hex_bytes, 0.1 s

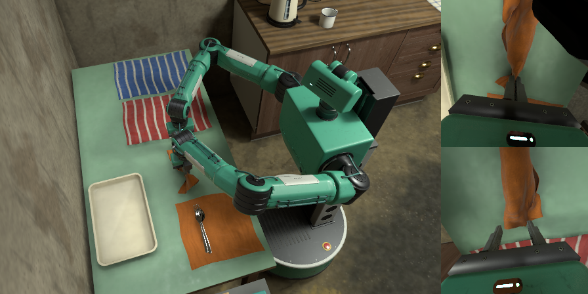R -143 1288 990, 1 100 -2, -96 1 -29, 56. L -111 1262 820, -1 100 4, 96 0 29, 3. Base. Camera 2139, 2 80 60, 100 -2 0

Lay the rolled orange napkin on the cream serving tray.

7F67F98498008008007E3800800800800800800FFF800800800
